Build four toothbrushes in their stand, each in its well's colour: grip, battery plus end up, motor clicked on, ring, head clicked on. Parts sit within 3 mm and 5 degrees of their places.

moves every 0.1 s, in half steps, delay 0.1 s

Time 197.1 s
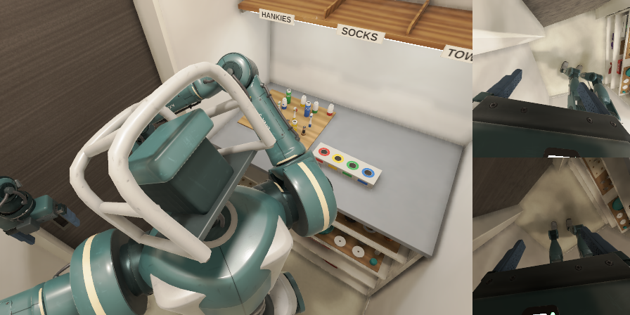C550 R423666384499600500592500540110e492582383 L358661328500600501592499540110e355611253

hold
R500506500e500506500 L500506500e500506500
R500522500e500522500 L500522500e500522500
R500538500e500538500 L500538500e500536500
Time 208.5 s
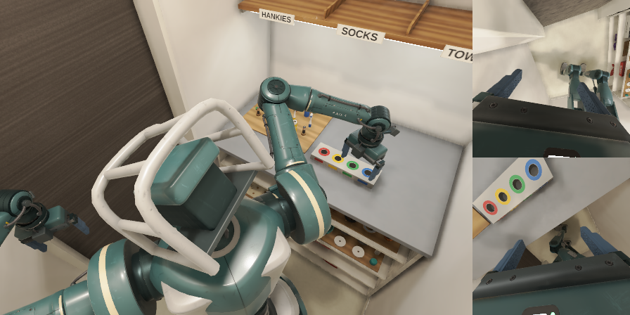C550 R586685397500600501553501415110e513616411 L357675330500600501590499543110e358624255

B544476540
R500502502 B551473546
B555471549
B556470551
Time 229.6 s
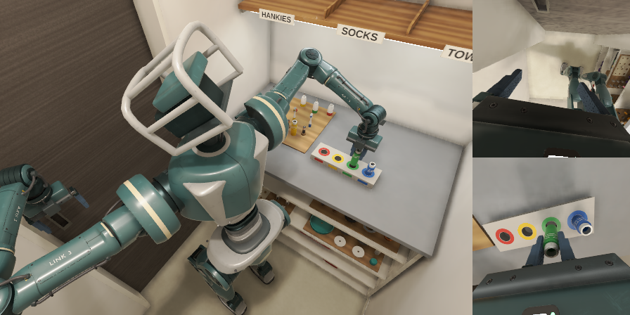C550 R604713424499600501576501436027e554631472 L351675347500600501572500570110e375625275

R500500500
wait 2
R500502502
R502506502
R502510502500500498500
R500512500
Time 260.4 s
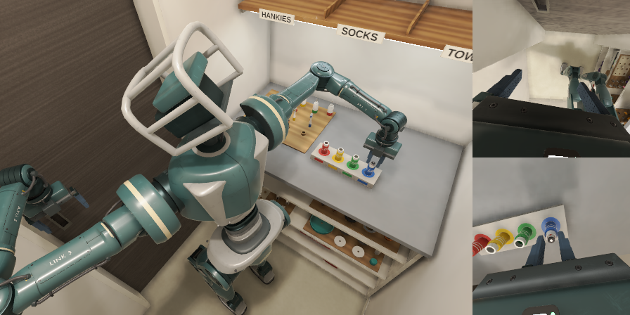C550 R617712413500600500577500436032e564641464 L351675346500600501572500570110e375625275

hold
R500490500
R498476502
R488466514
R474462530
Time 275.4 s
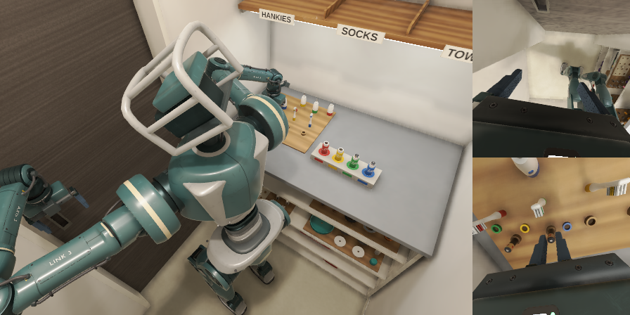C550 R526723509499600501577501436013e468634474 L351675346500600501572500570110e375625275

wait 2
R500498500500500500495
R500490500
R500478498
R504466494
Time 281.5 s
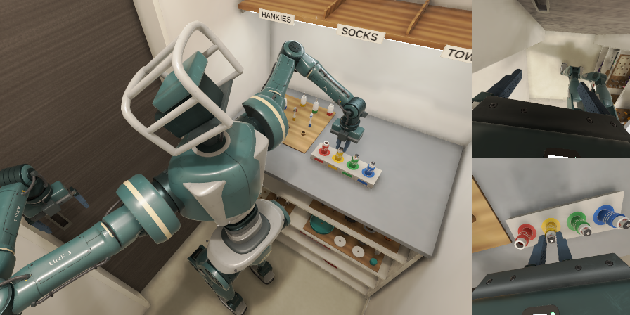C550 R591712435501600500577499436029e538627480 L351675347500600501572500570110e375625275

hold
hold
R500492500
R500478500
R492466508
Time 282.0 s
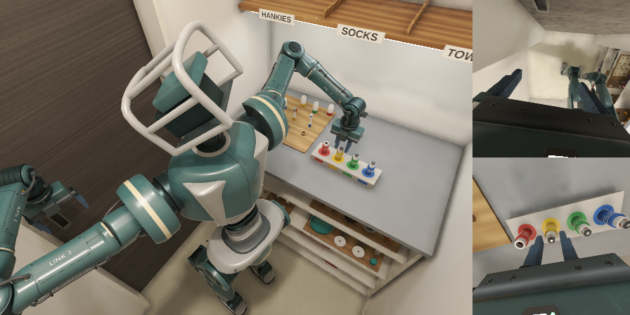C550 R591711435501600500577499436032e538627480 L351675347500600501572500570110e375625275

R476460524
R458464544
R444476560
R434488570502500502500
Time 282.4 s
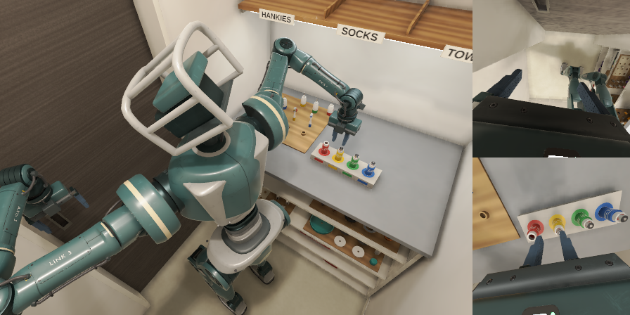C550 R583703443501600500577499436032e524623483 L351675346500600501572500570110e375625275

R428498576
R426504578502500502500
R426506578
R426508578
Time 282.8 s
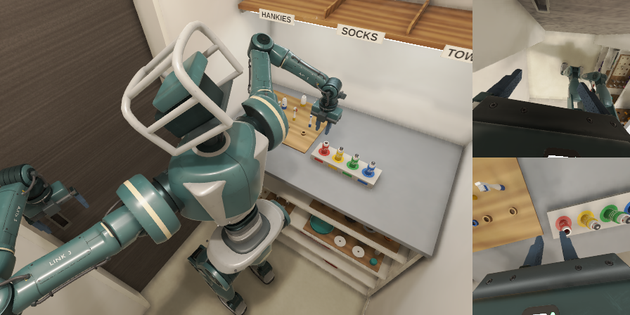C550 R568703460500600501577501436032e503619483 L351675347500600501572500570110e375625275

R426510578
R426512578
R426512578
R428510578e434500474
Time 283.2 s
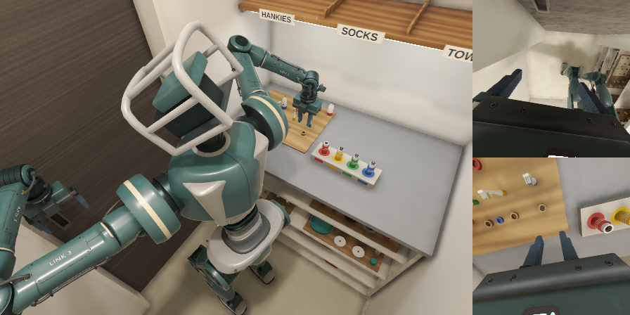C550 R554705474500600501577501436032e483619478 L351675346500600501572500570110e375625275

R426510578e440498472
R426510578e444506474
R426512578
R426512580
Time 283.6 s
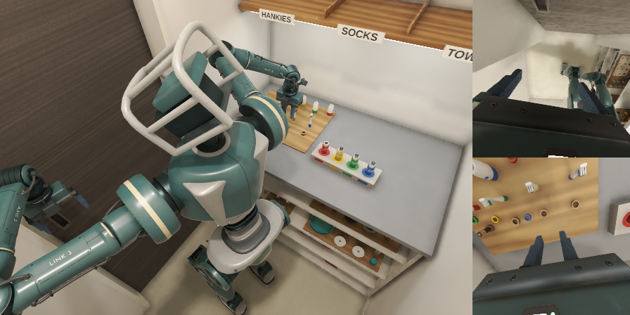C550 R536707493500600501577501436032e471621473 L351675346500600501572499570110e375624275

R426512578
R428514576
R428516578e480518490
R432518574
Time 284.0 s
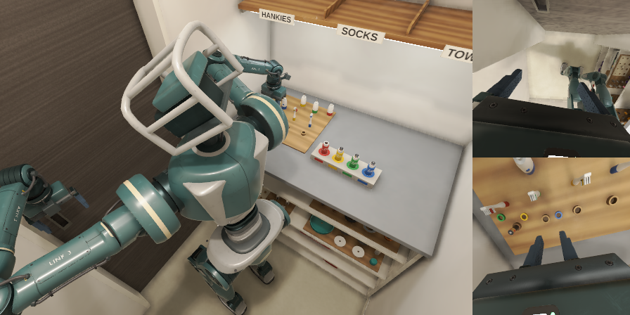C550 R520710510500600500577500436032e464625470 L351675346500600501572500570110e375625275

R438520568
R450524552
R466526536
R482522520
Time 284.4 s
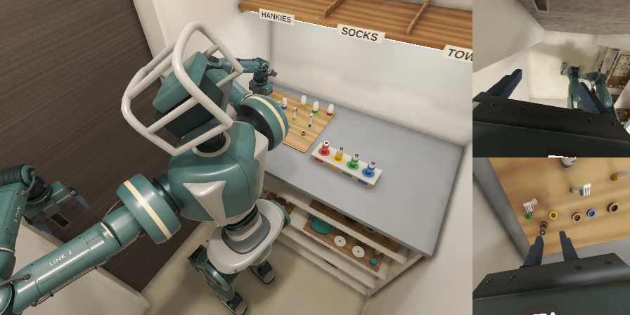C550 R510715520500600500577500436032e462631470 L351675347500600501572500570110e375625275

R494514510
R498508502
hold
hold
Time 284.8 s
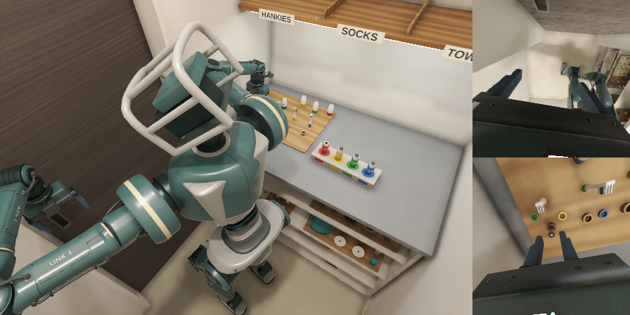C550 R508717522500600501577501436032e462633470 L351675346500600501572500570110e375625275

hold
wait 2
R502512500
R502524500
R502526500
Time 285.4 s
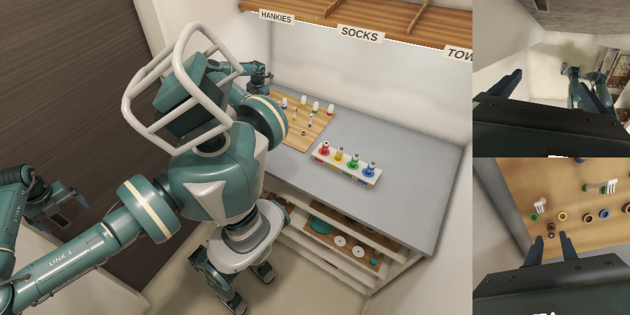C550 R508721522499600501577501436032e463634471 L351675347500600501572499570110e375625275

R500518500
R500510500
hold
R500500500500498502500
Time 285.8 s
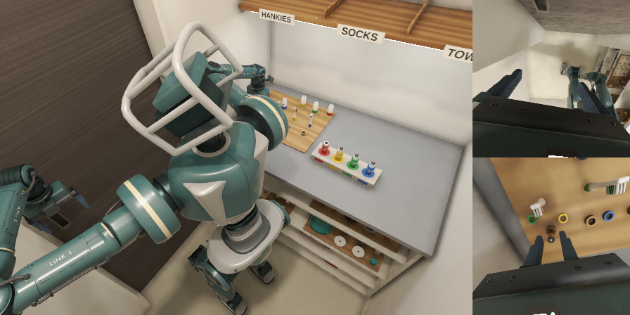C550 R508723522499600501577501436032e463636471 L351675346500600501572499570110e375625275

R500498500500498502476
R500500500500500500500
hold
hold
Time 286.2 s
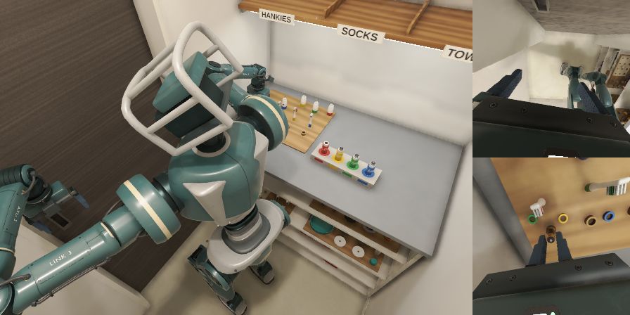C550 R508722522499600501577501436013e463636471 L351675346500600501572499570110e375625275

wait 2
R500498500500500500495
R500490500e502486500
R500478500
R504468496
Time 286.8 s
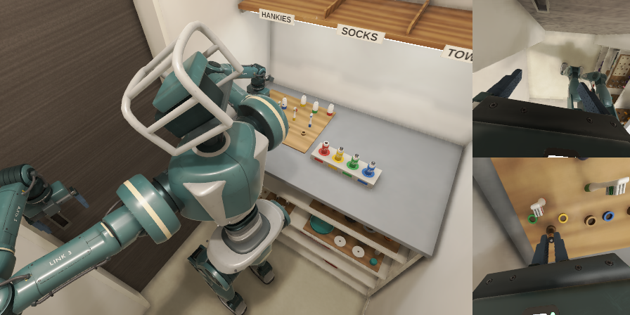C550 R508720522499600501577502436012e463634471 L351675347500600501572500570110e375625275

R510464490
R524464474
R540468456
R552472442
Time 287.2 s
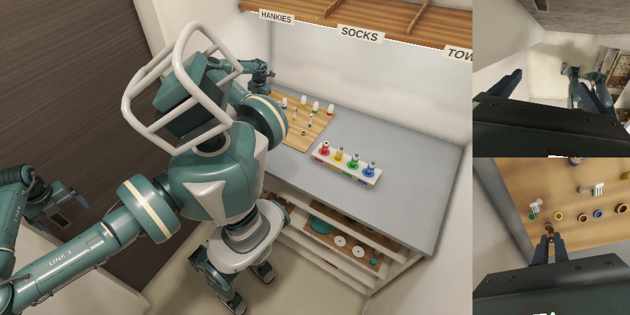C550 R512714518499600501577501436012e463628470 L351675347500600501572500570110e375625275

R560476434e514468502
R566478428e522464506
R570480424
R572480422
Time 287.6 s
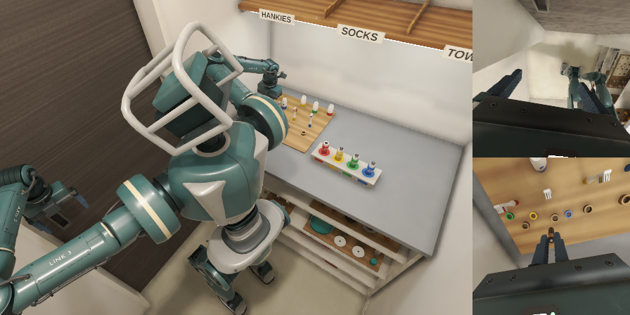C550 R527708502499600502577502436012e467621470 L351675346500600501572500570110e375625275

R572482422
R570482422
R570484422
R572484422
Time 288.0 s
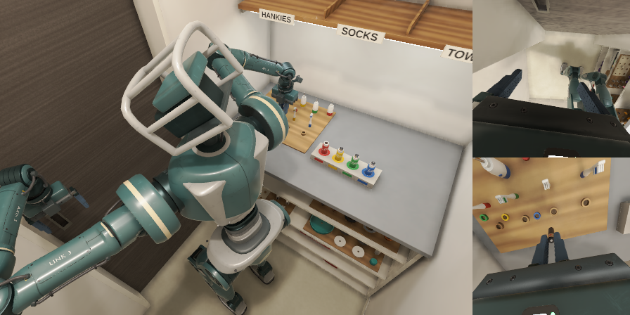C550 R542704485499600502577502436012e475618474 L351675346500600501572499570110e375625275

R572484422e566484524
R572484422e572484522
R572484422
R570484422
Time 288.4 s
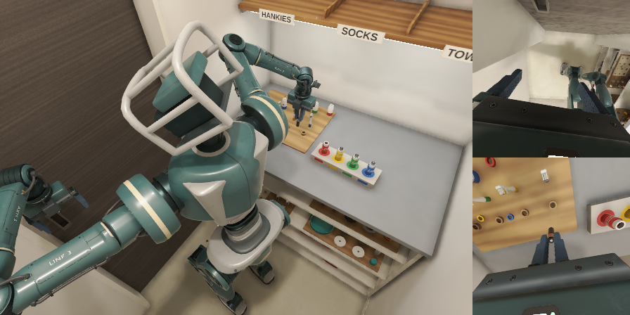C550 R556701470499600502577502436012e491615479 L351675346500600501572499570110e375625275

R568484424
R564488430
R560490436
R552494446
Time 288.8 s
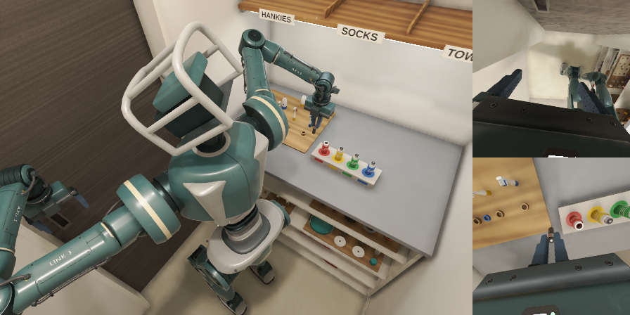C550 R570698455499600501577502436012e509615482 L351675346500600501572499570110e375625275

R542498454
R530504468
R518510480
R508510492
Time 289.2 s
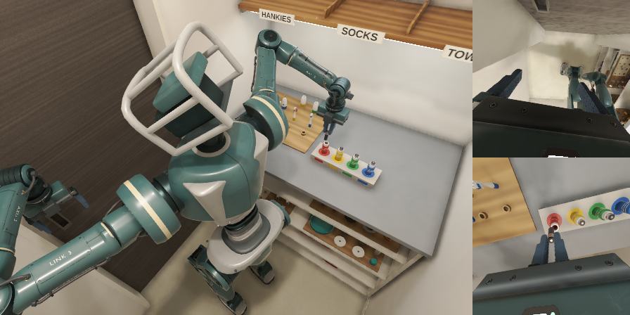C550 R579699446499600501577501436012e519617482 L351675346500600501572499570110e375625275

R502506498
hold
hold
R500500500
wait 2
R498502500
R496506498498500498500
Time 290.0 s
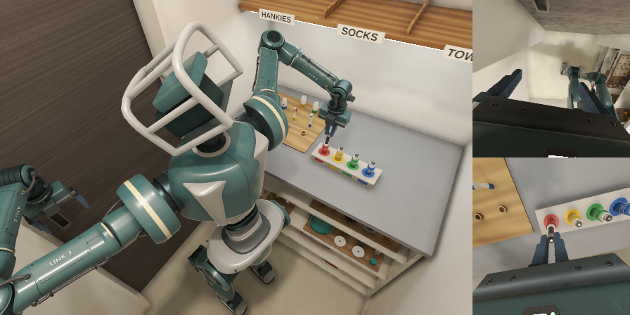C550 R579700445499600501577501436012e520617482 L351675346500600501572500570110e375625275

R496508496
R498510498
R500512502
R502512502
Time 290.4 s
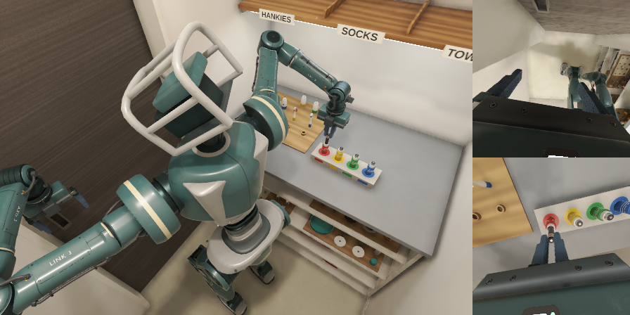C550 R578702445500600500577500436012e520618482 L351675346500600501572499570110e375625275

R500510500
R500510500
R500512500
R500512500
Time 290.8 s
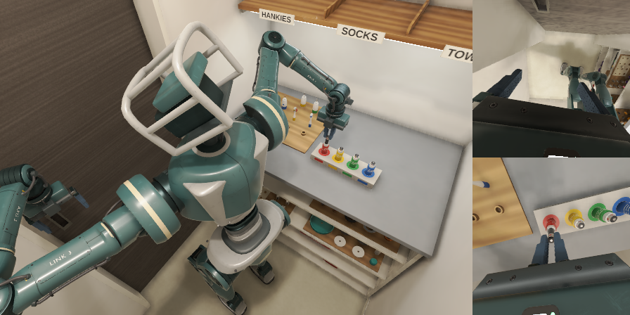C550 R579704445500600500577500436012e521618482 L351675346500600501572499570110e375625275

R500510500
R500510500
R500512500
R500512500
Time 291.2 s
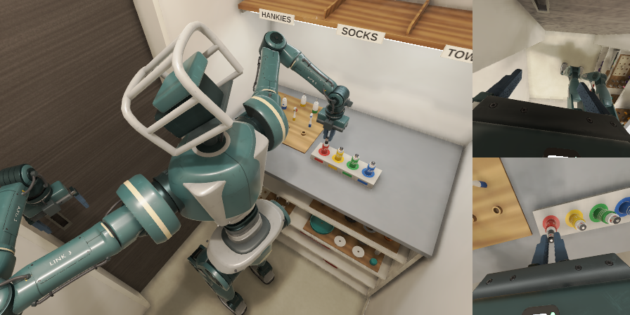C550 R579707445500600500577500436012e522619482 L351675346500600501572499570110e375625275

R500510500
R500510500
R500512500
R500512500
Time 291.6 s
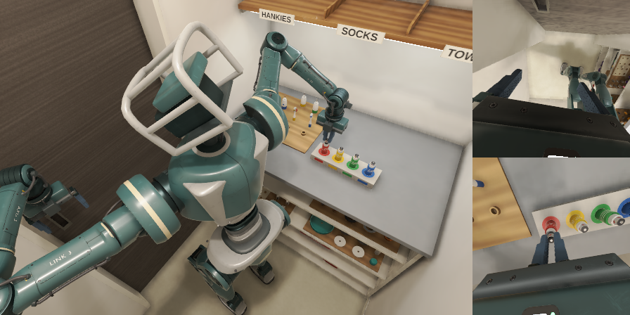C550 R579709445500600500577500436012e523619482 L351675346500600501572499570110e375625275

R500512500
R500510500
R500510500
hold
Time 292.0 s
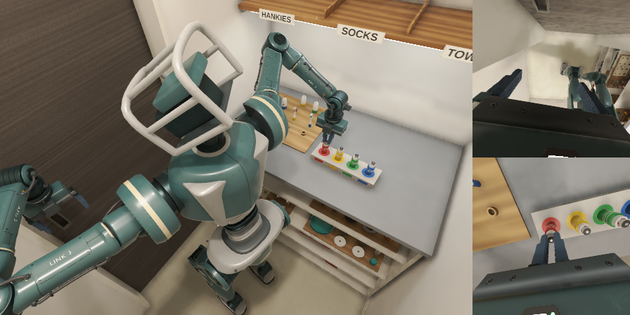C550 R579712445500600500577500436012e524620482 L351675346500600501572499570110e375625275

hold
R500502500500500500517
hold
hold
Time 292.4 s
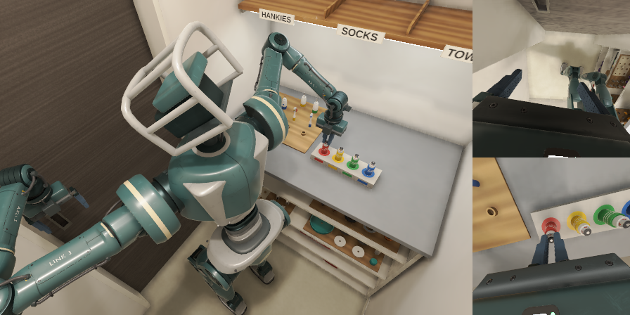C550 R579712445500600500577500436017e525620482 L351675346500600501572499570110e375625275

hold
R500498502
R498486504
R496474512
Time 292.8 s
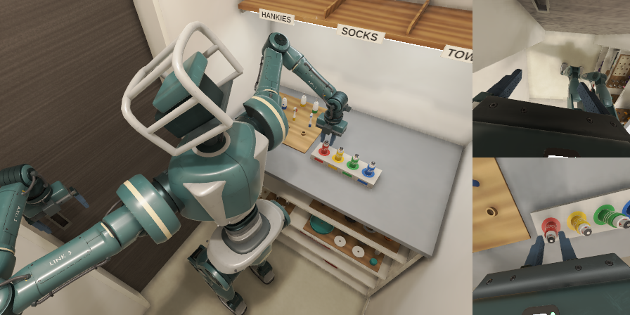C550 R579712445500600500577500436029e524620482 L351675346500600501572500570110e375625275

R486468532
R478470558500500500515
R468476580
R462484594
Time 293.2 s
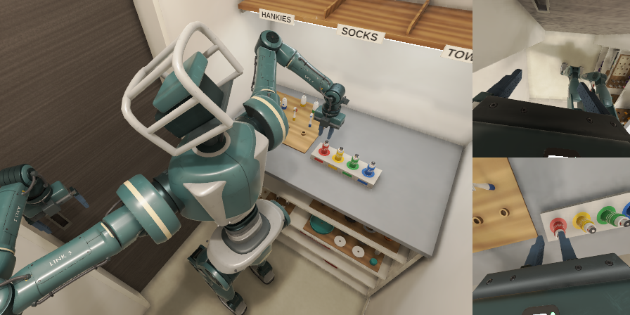C550 R575705454500600500577500436035e512616482 L351675346500600501572500570110e375625275

R460490602
R460494606502500502500
R460496606
R458498604
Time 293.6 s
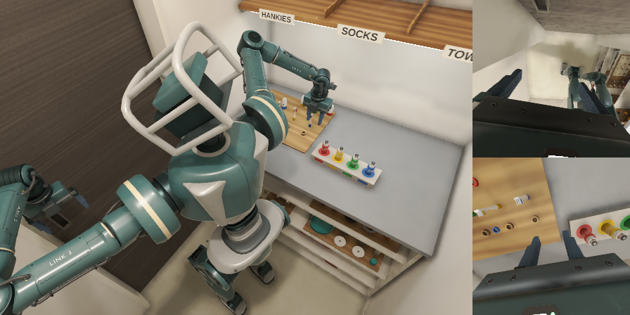C550 R566703476500600501577501436044e497617481 L351675347500600501572500570110e375625275

R458498604
R458500606e470510496
R460500606
R460500604
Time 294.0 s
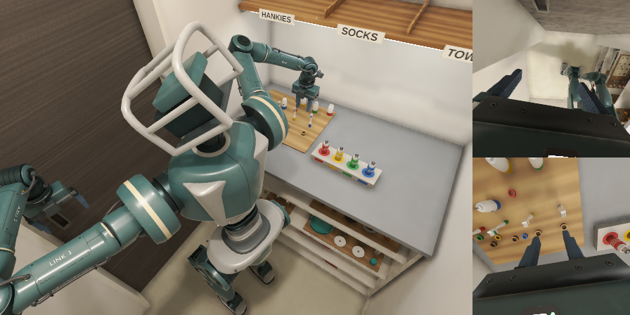C550 R557703499499600501577501436044e490620481 L351675346500600501572500570110e375625275

R460502604
R460504604
R462508596e508528510
R468512584e514524510
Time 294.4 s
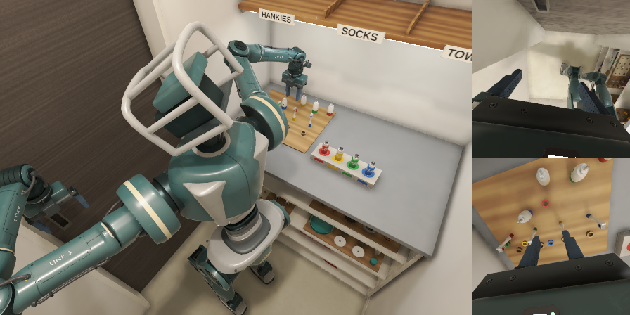C550 R549703521499600500577501436044e489626482 L351675346500600501572499570110e375625275

R476518564
R484522542
R492518522
R498512506
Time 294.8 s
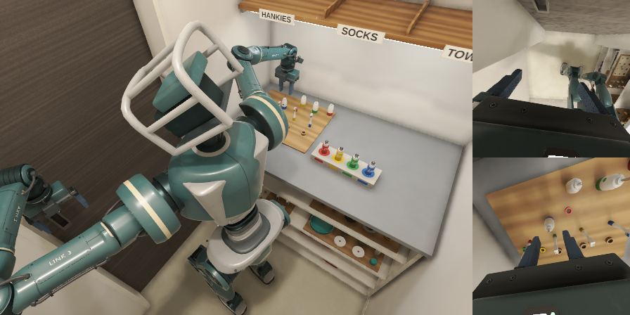C550 R544707533499600500577501436044e491631484 L351675347500600501572499570110e375625275

R502506500
hold
hold
hold
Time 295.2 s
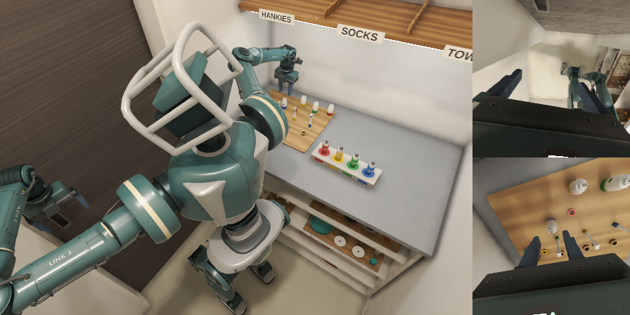C550 R544708533499600501577501436044e491631484 L351675346500600501572500570110e375624275

hold
R500518500
R502540500
R502558500
R502564500
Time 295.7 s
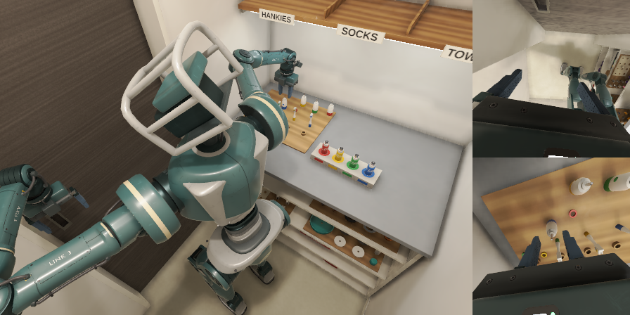C550 R544715533499600501577501436044e492636485 L351675347500600501572499570110e375625275

R500566498e512530504
R500560498
R500544500500500502500
R500528500
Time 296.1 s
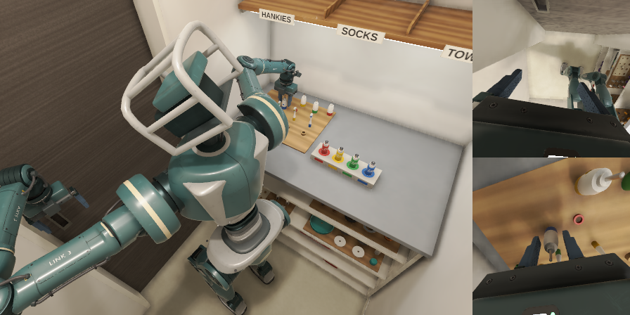C550 R544728533499600501577501436044e495642485 L351675347500600501572499570110e375624275

R502514500
hold
hold
R500498500500500500460
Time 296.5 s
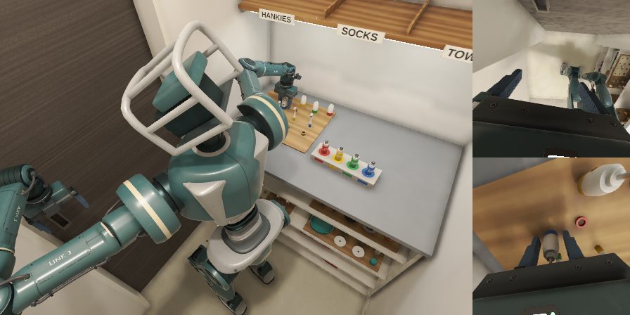C550 R544730533498600501577502436043e495643485 L351675346500600501572500570110e375624275

R500498500500500500460
R498500500500500500462
hold
hold
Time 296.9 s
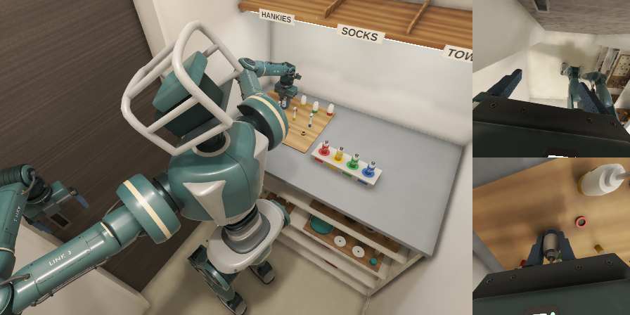C550 R544729533498600501577502436026e495643485 L351675346500600501572499570110e375624275

hold
R500498500
R500482500
R502462498
R504444492
R510436482
